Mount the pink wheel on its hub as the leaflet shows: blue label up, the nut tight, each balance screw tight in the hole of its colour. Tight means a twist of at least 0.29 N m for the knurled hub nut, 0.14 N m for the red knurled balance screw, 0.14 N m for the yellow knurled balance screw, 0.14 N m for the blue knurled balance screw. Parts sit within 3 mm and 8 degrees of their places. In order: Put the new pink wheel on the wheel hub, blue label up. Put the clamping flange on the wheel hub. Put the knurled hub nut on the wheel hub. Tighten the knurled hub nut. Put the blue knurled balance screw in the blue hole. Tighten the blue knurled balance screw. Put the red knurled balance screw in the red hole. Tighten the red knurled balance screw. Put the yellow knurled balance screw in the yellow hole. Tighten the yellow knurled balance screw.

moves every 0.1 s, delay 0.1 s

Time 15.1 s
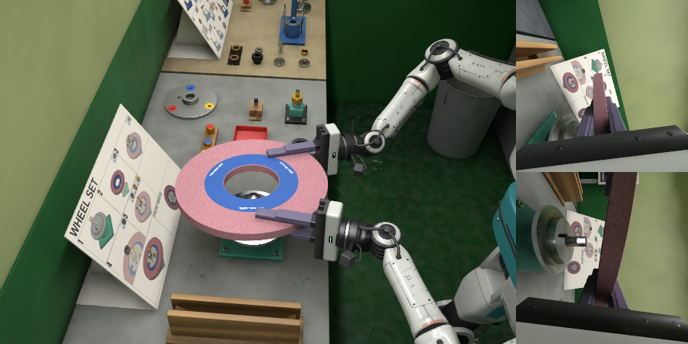C545 R506726487403500478497401515020e623693548 L500718433404507526497401515021e590715345

R502521502508499505500 L505534502508500505500e515522512
R502526500 L504530501e510514510
R502524500 L504523500e507509507
R502515499 L503515500e505506506
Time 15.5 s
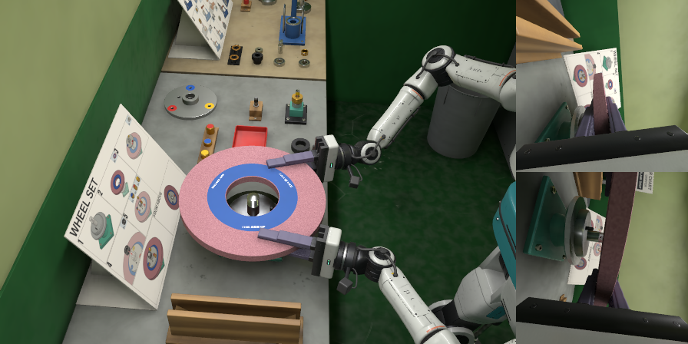C545 R506739489403499476501400500021e621698545 L501739435403499525501400500021e597725350

R502503499 L503503500e502503504
Le501502502
L503490500
hold
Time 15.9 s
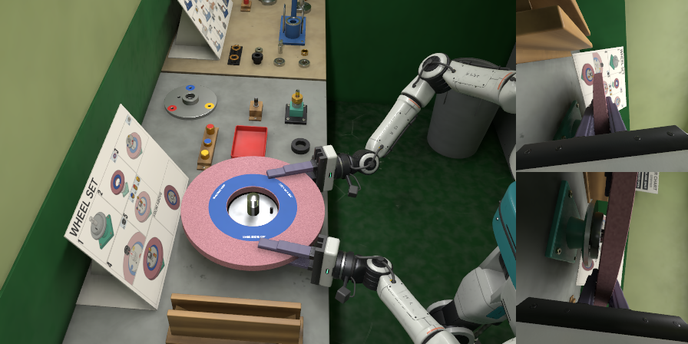C545 R506746489403500476500400500021e620701543 L501746435403500525500400500021e598727352

R501491500
R501492501501500505500 L503492502501501505500
R502493503 L503494504
R502495503 L503495504
